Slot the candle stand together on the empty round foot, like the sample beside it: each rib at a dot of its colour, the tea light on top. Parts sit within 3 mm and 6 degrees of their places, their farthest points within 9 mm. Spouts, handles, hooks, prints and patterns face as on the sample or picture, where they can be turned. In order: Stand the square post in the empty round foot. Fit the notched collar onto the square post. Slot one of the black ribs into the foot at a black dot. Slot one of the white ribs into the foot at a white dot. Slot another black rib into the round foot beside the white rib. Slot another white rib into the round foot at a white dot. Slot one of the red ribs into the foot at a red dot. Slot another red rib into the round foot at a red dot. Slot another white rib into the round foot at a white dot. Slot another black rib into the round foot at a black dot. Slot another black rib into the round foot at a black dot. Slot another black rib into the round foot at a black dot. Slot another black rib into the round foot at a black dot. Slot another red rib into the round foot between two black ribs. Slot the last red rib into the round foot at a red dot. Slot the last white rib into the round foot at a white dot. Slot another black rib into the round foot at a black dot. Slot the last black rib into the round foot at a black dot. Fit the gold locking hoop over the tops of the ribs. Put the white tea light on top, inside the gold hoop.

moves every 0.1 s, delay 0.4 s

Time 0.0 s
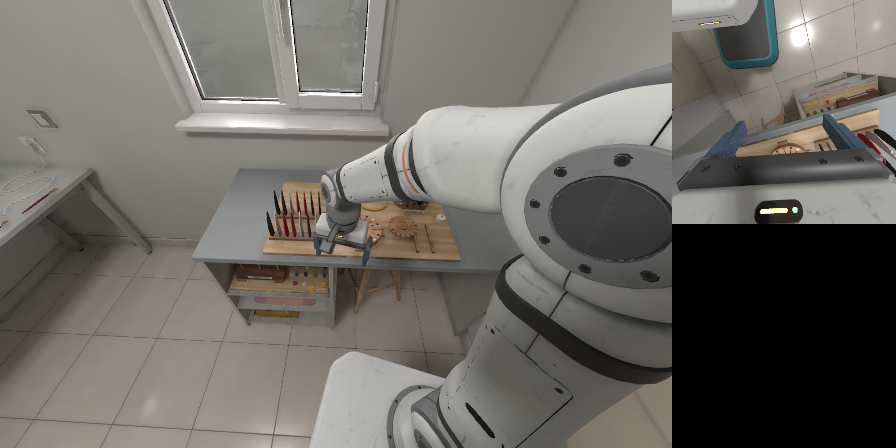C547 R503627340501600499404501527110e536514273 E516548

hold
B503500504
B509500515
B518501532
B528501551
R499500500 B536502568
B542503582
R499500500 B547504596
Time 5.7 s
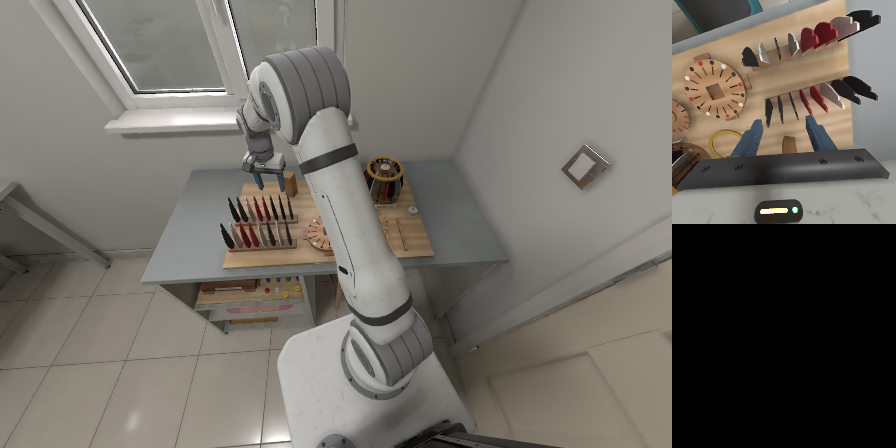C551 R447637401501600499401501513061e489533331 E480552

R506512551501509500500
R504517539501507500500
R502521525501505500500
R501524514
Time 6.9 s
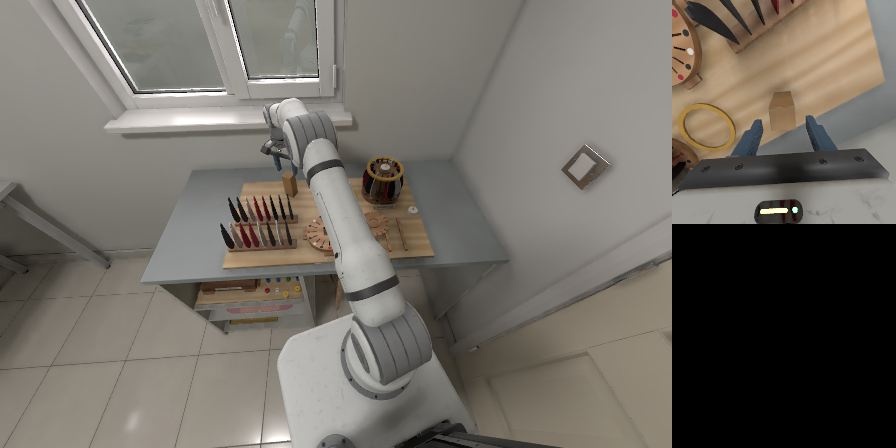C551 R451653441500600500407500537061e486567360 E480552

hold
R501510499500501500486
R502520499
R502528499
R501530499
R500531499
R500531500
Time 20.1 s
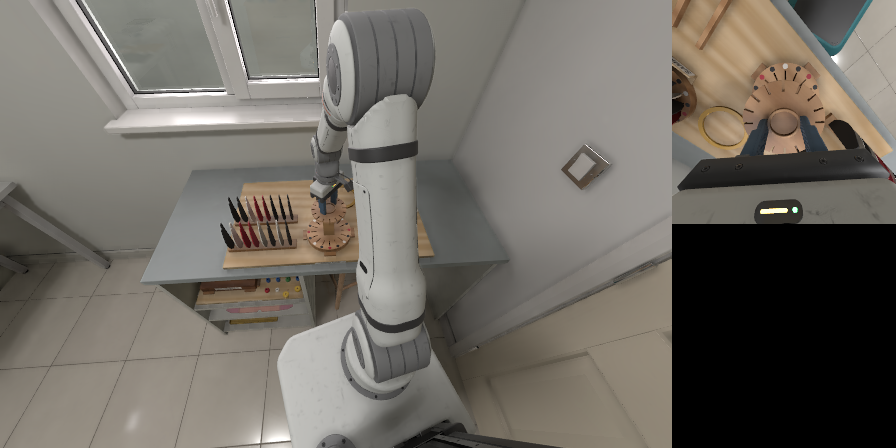C551 R493648386500600500440500420045e510523324 E480552

hold
hold
R500501499
R500504499
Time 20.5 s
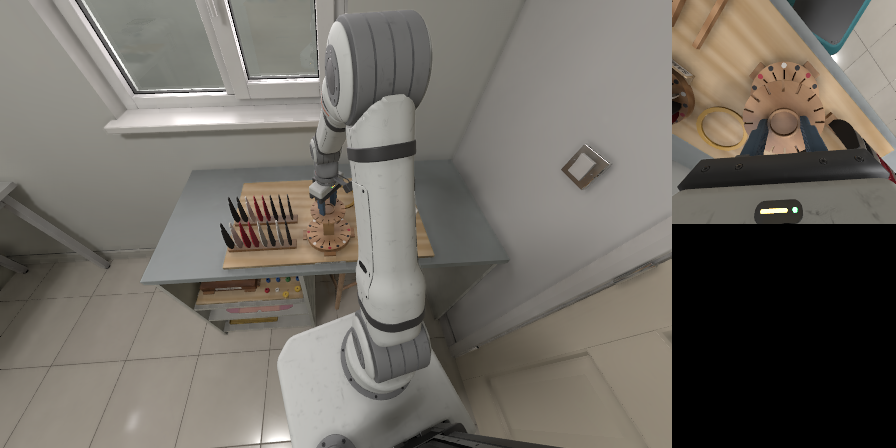C551 R493648386500600500440500420045e510523324 E480552

R500506499
R500508499
R500510499
R500511500
R500509500
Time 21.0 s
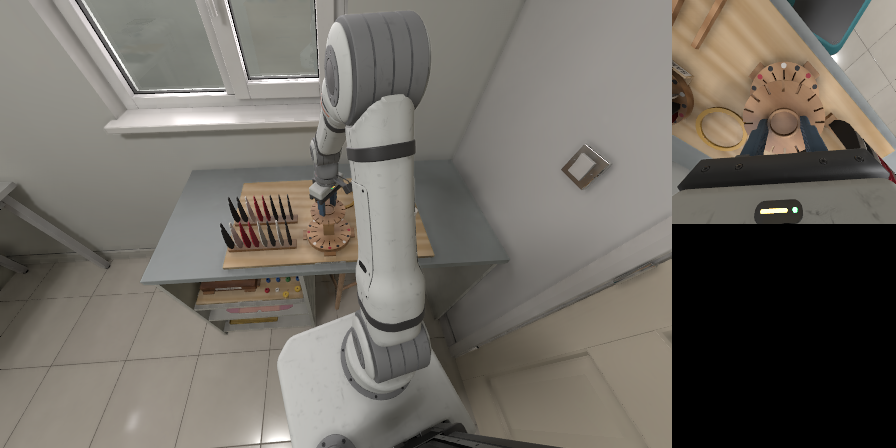C551 R493649386500600500440500420045e509523325 E480552

hold
hold
hold
R500502500500500500511
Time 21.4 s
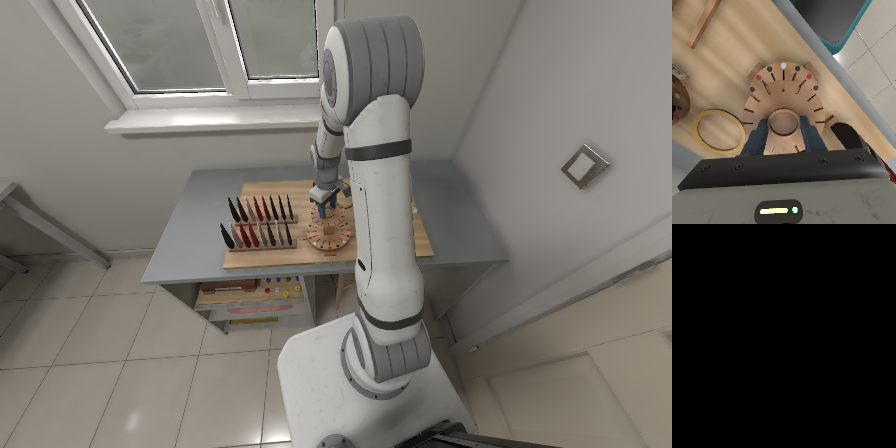C551 R492653386500600500440500420045e509525327 E480552

R500501500
hold
hold
hold
R498488499500501500500
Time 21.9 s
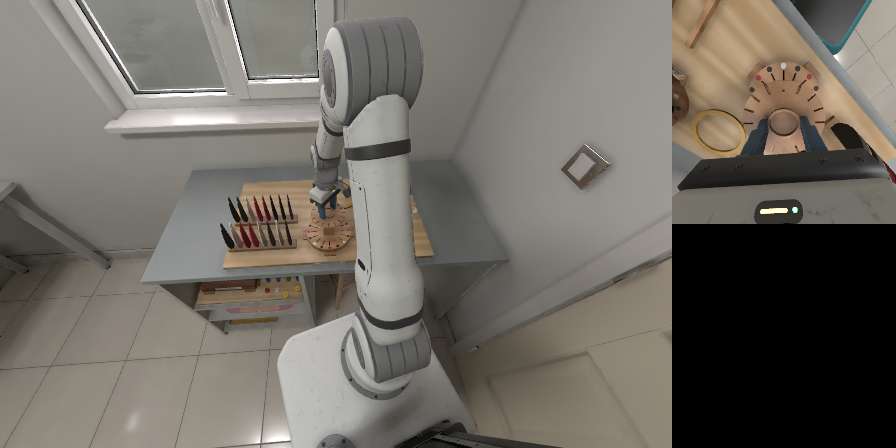C551 R493653386501600500440500420046e509525328 E480552

R494476497499504500500
R479476492497515500500
R462486486494527499465
R450495483492535498500
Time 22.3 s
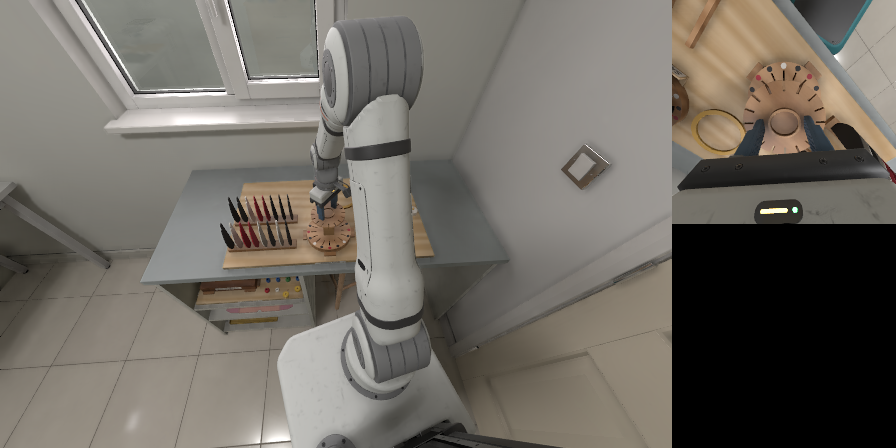C551 R493653386501600500440500420056e509525327 E480552

R446499481491537497500
R449499480491536496500
R454501482492533495500
R466506488494524497500
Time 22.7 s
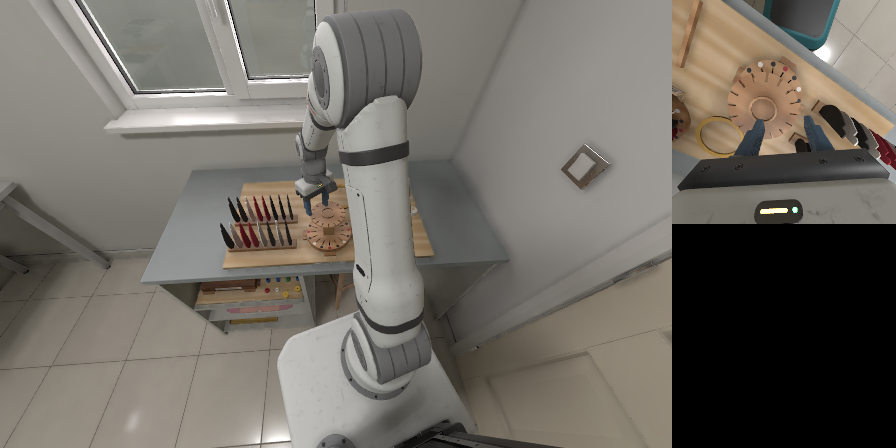C551 R482645382501600494421497439054e506523322 E480552

R480510493497514498500
R492508497499506499500
R498503499500502500500
hold
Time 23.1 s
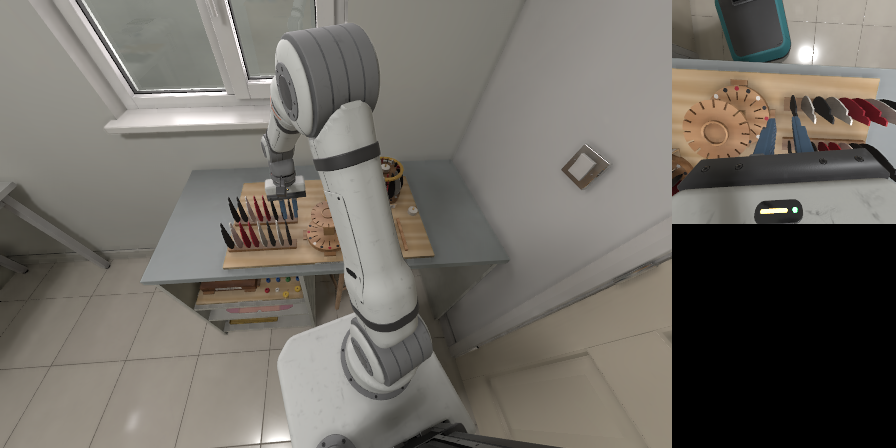C551 R462645374502598482401499484021e497526324 E480552

hold
hold
hold
hold
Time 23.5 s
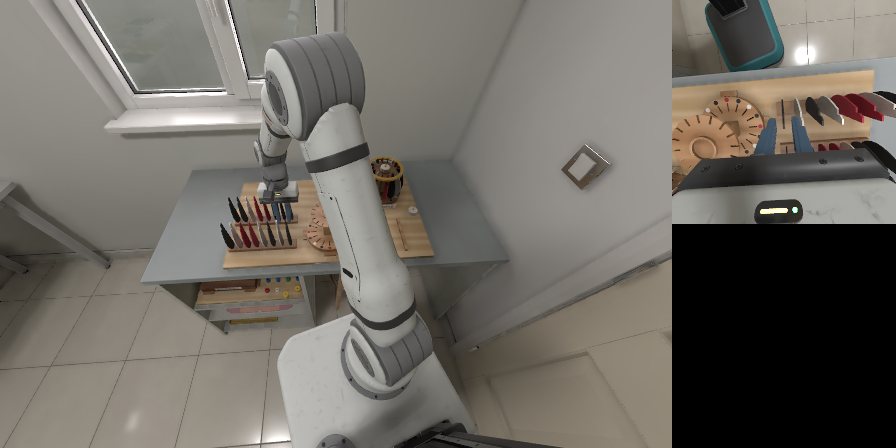C551 R458647373502598481400500493021e493528326 E480552

R500505500500500500497
R500510500500500500497
R501515501
R503516501
R503511500
hold
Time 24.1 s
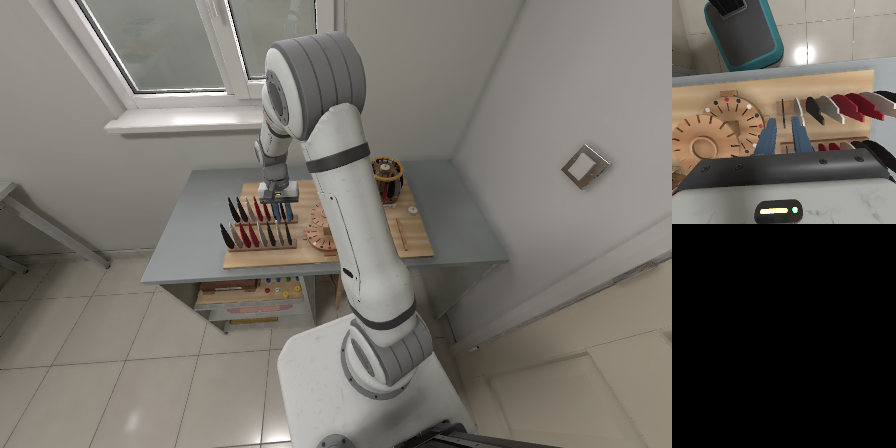C551 R458648373502598481400500493021e493528326 E480552

hold
R500499500500500500482
hold
hold
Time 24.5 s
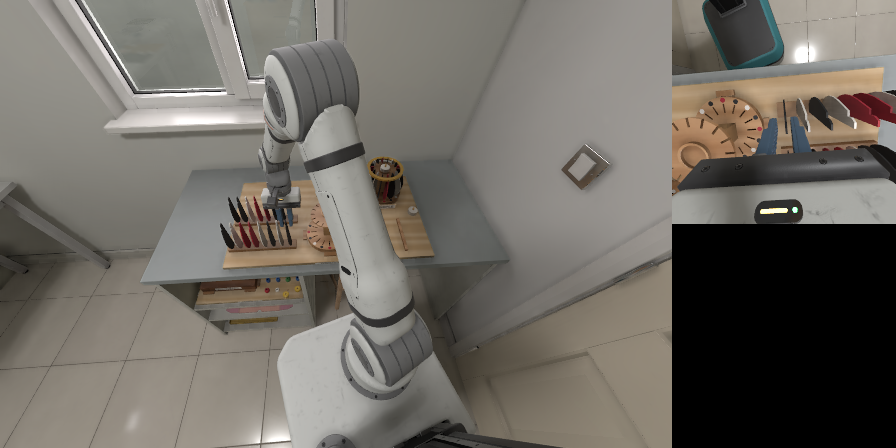C551 R459654374502598480400500493018e492531329 E480552

R500500499
hold
hold
hold
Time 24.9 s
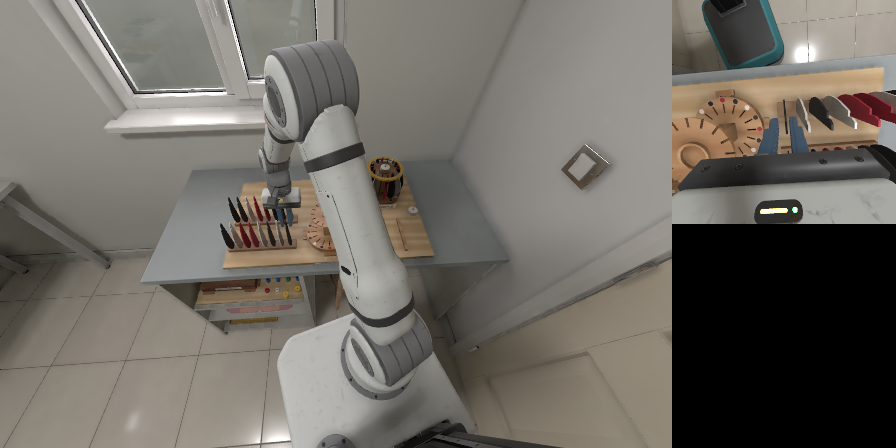C551 R459654374502598480400500493010e492531329 E480552

hold
R500490500
R500479501500502500500
R503471506501512498500
R507472512501524496500
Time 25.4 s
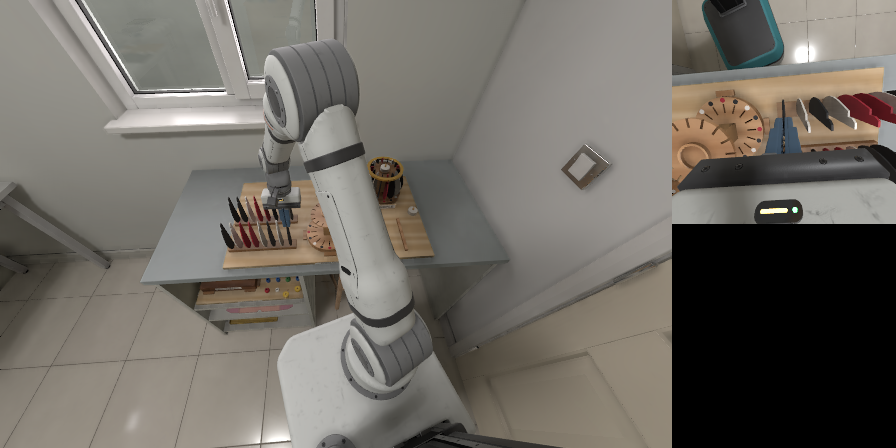C551 R459654374502598481400500493002e492531329 E480552

R510481519502536494500
R512492522503544493500
R513499524504548493500
R513501524504549493500
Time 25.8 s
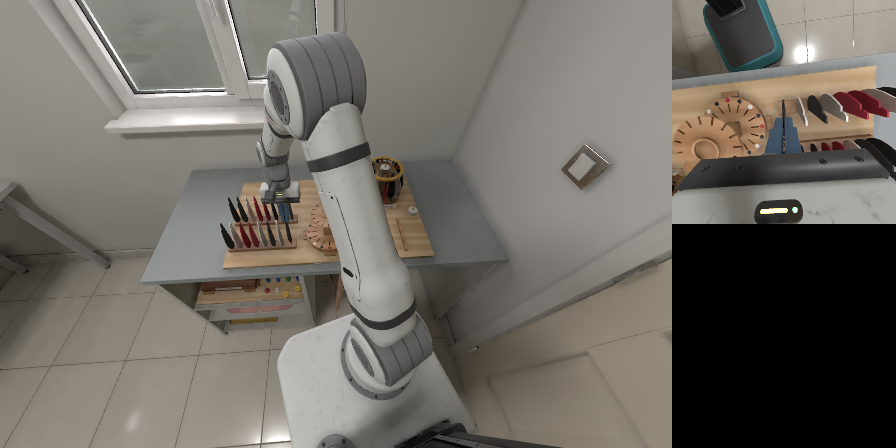C551 R459647374501598481400501499002e494528326 E480552

R513501524504549494500
R513501523504549495500
R514501523504549495500
R514501524504549496500
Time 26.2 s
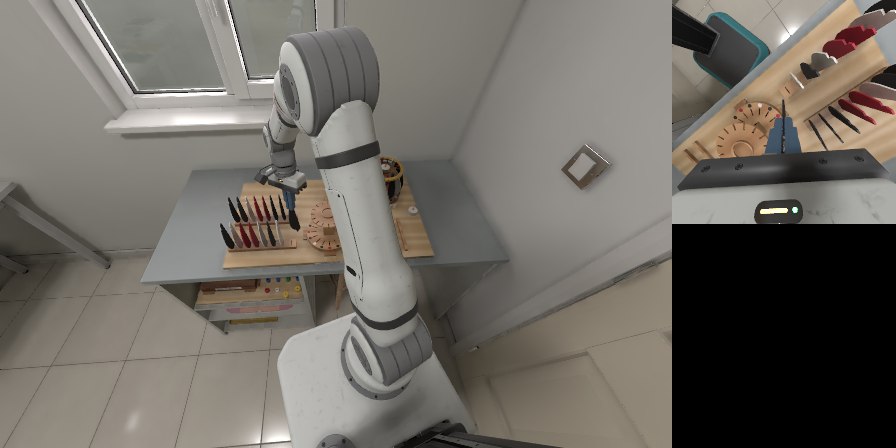C551 R464642383501599485417509555002e497527327 E480552

R513501524504549497500
R513501524504549497500
R513501523504549498500
R513501522503549499500
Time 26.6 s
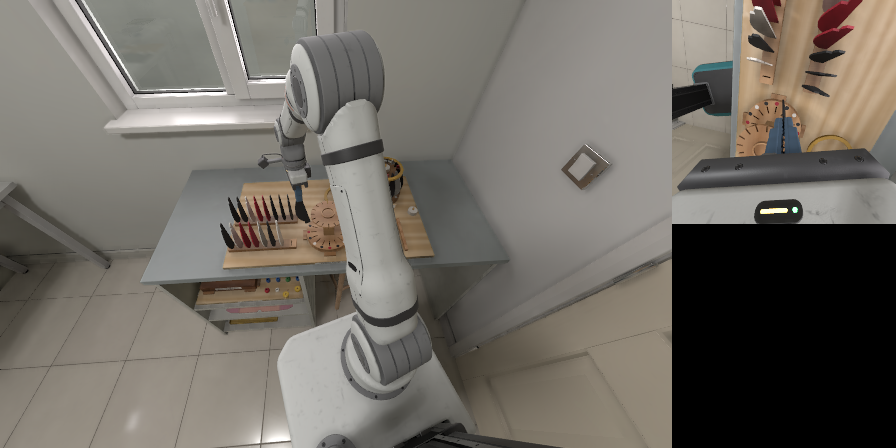C551 R470642393500600490474510596002e499529331 E480552

R516502518503549499500
R518505511503545500500
R517508498503532500500
R514509488501517500500
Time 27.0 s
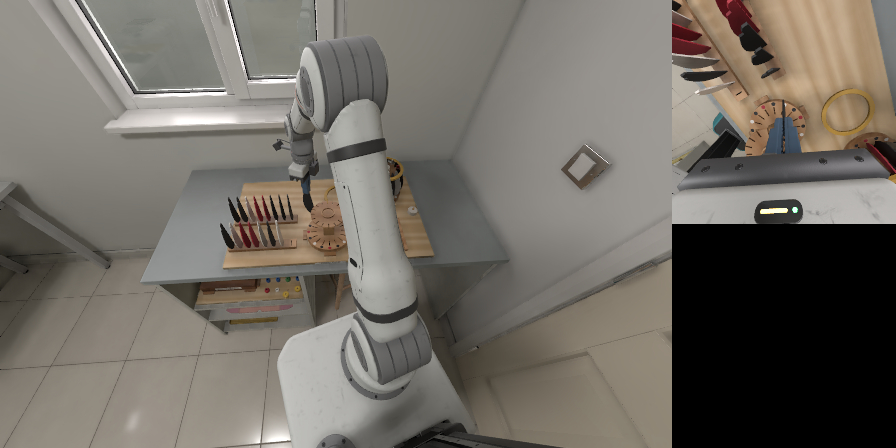C551 R475643403500600496543504590002e502531334 E480552

R508506488
R503503495500501500500
hold
hold
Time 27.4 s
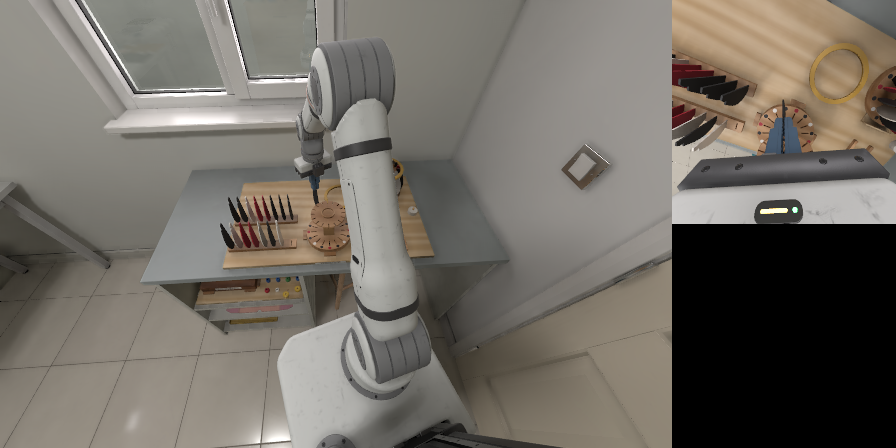C551 R482645407499600501587501550002e504531336 E480552

R500499500
hold
hold
R502501496
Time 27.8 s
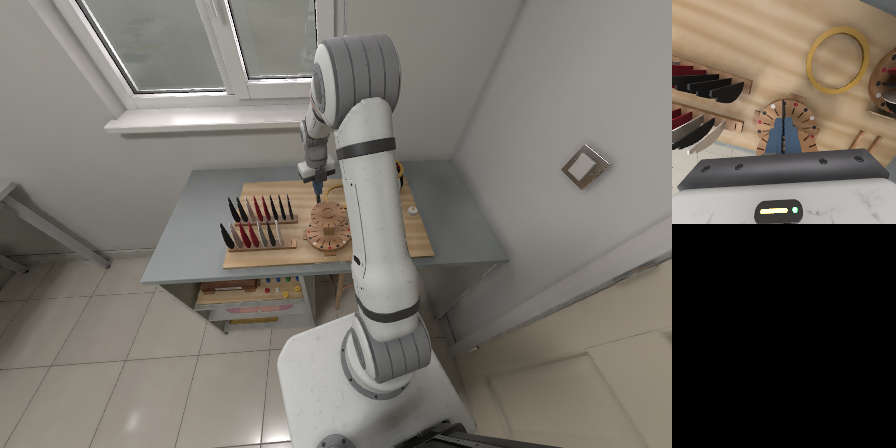C551 R484647404499600501589500545002e505530335 E480552

R503504494
R502507495
R501510498
R500507499
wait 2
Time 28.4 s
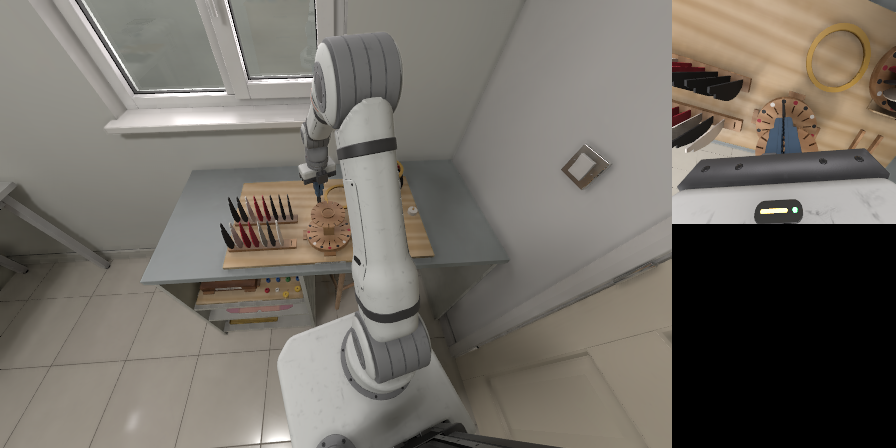C551 R485648403499600501589500545002e505530334 E480552

hold
hold
R500501499501500500500
R500501498
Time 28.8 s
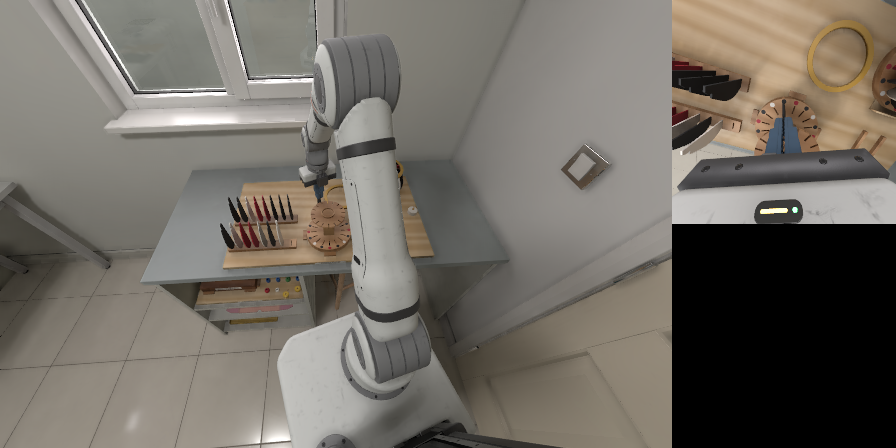C551 R485649403499600501589500545002e505530335 E480552

R500500497502500501500
R501500497503500501500
R502500497503500501500
R501500498502500501500
R501500499501500501500
hold
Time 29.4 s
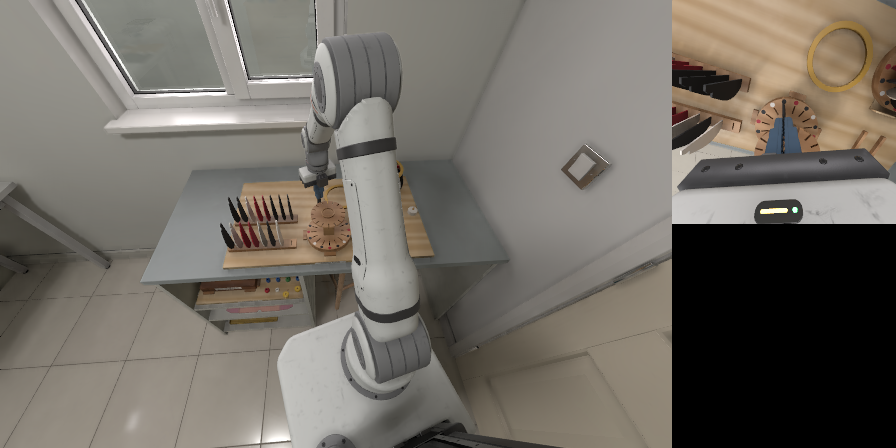C551 R485649402499600503589500545002e506530334 E480552

hold
hold
R501502497503500501500
R503504494505500503500
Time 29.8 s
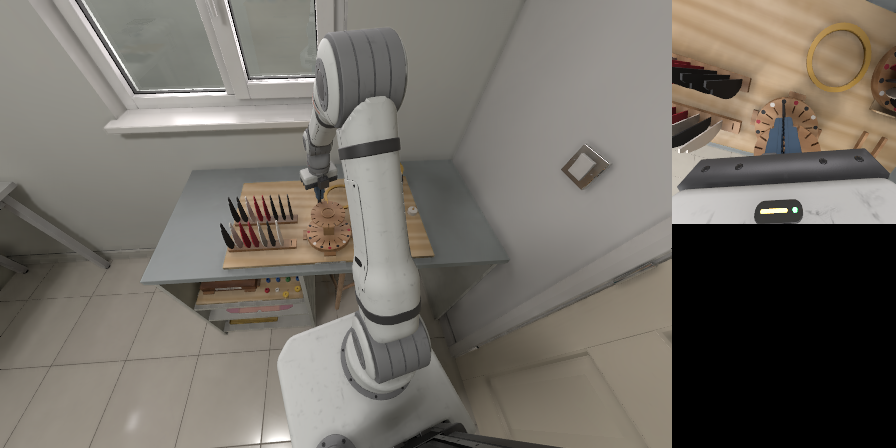C551 R485649401497600506589500545002e506528332 E480552

R504508493507500504500
R504512494506501503500
R502511496
R501508498
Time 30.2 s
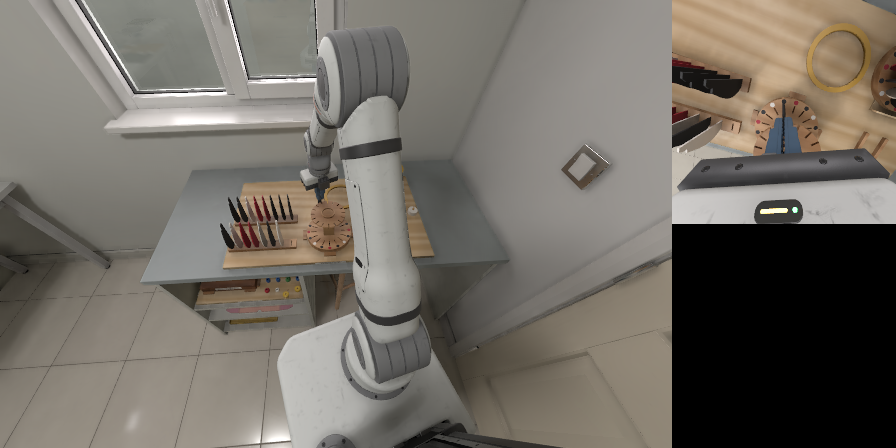C551 R485650400496600509589500545002e507528331 E480552

R501506500500500500500
hold
R501503500
R500501500
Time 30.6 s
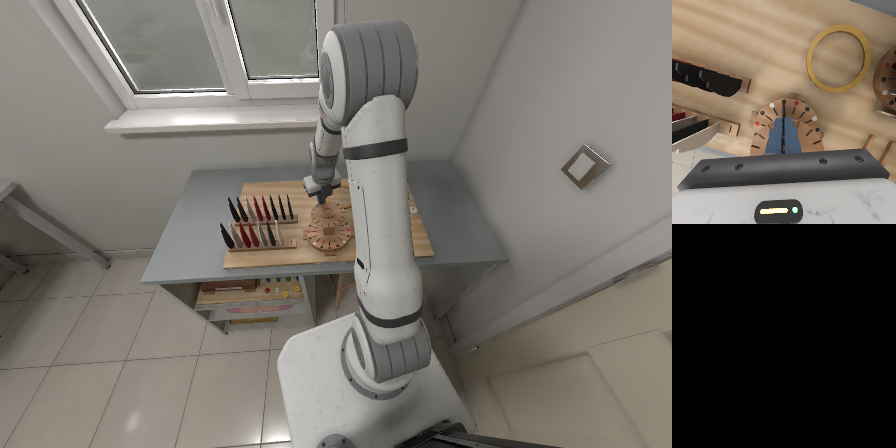C551 R486652398492598516590500545002e508526329 E480552

hold
hold
R501500500500500500510
R501500500500500500507
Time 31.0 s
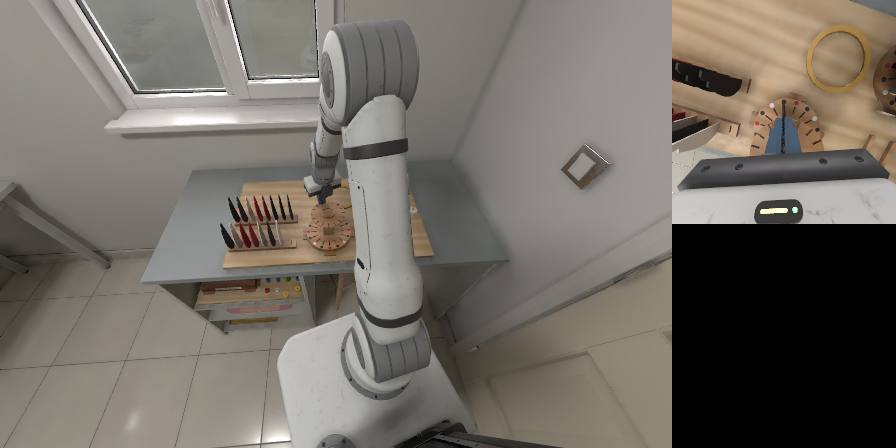C551 R487652398492598516589500545002e508526329 E480552

hold
hold
hold
hold
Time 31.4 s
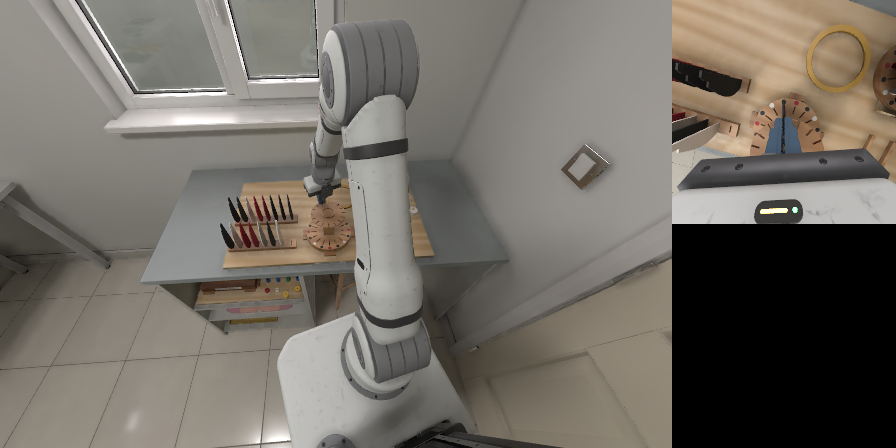C551 R487652398492598516589500545004e508526329 E480552

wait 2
R500487500
R498475499500497500500
R493472494499485497500
R486479490498471495500
R481489488498460493500
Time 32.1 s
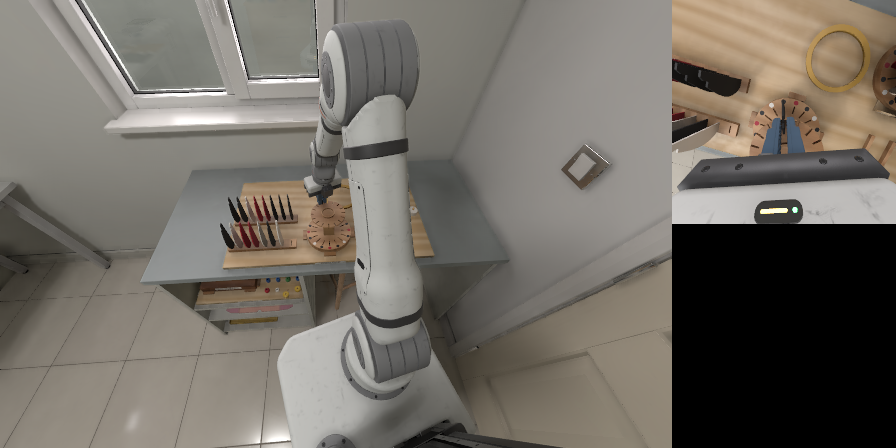C551 R487652398492598516590500545008e508526329 E480552

R479496486497455493512
R478500485497453494500
R478501485496452495500
R478501484496452497500
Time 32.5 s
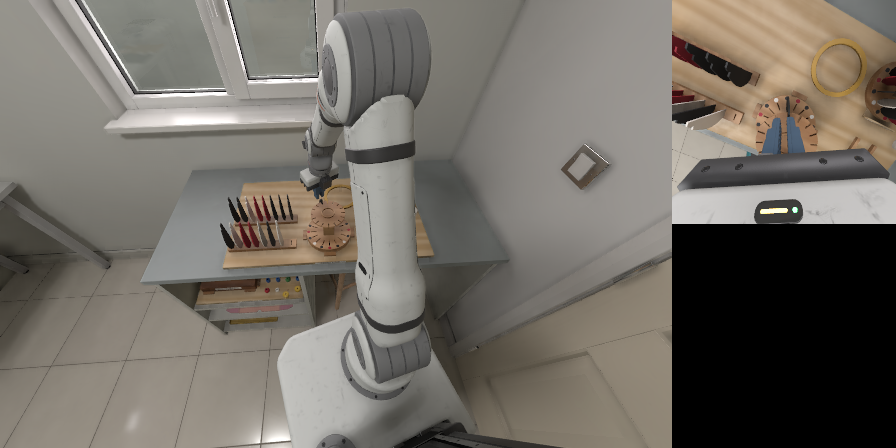C551 R484642396493599513578498562008e509522323 E480552

R478500484496452498500
R478500485496452499500
R478500485495452499500
R478500484495452501500
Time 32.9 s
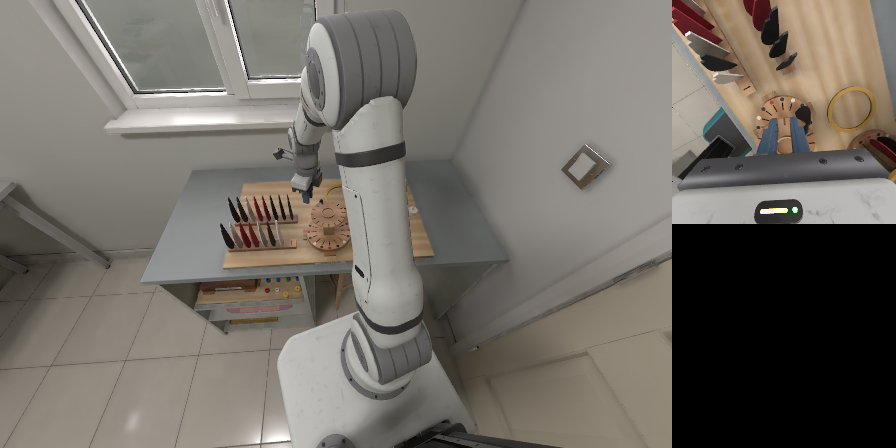C551 R475642390495600505523497597020e504523322 E480552

R478500484495452502500
R479500484495452503500
R479500485494452504500
R479503486494454505500
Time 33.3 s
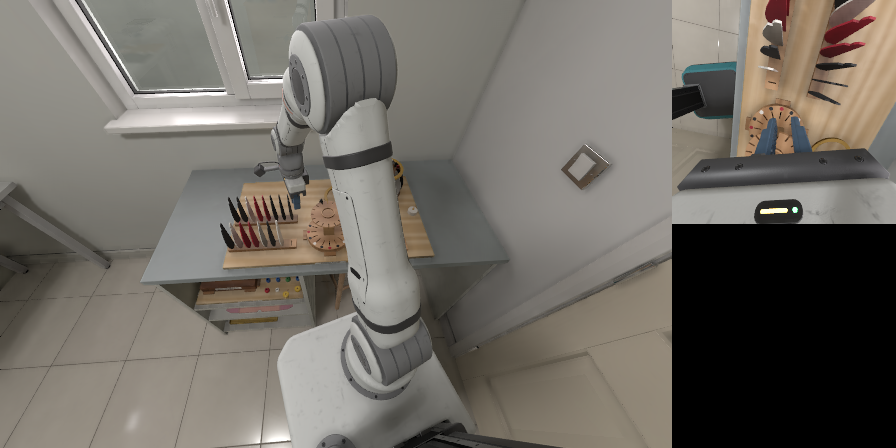C551 R466642384498600495455503589020e500524323 E480552

R480508486495458505500
R486516490496469504500
R493522494497481503500
R499525498
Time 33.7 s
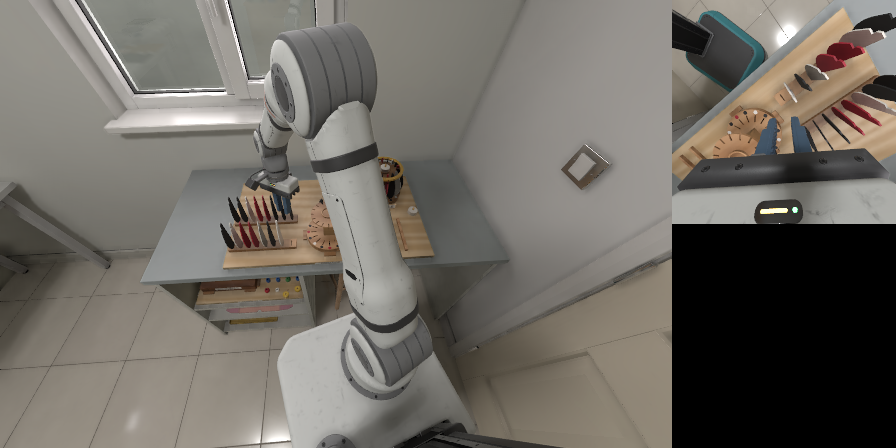C551 R457641377500599486408505540020e495526323 E480552

R502523499500498501480
R502514500
R501505500500500500500
hold
